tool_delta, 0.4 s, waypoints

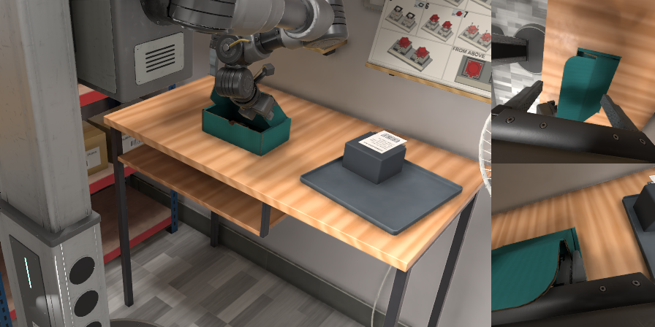R 93 672 1399, 45 67 59, 78 2 -63, 2. L -19 566 1462, -6 100 -8, 64 10 76, 110. Base. Camera 1584, 2 51 86, 100 -5 0

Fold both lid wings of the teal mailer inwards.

R498501502499498499510 L493504541501500498500 B500500500
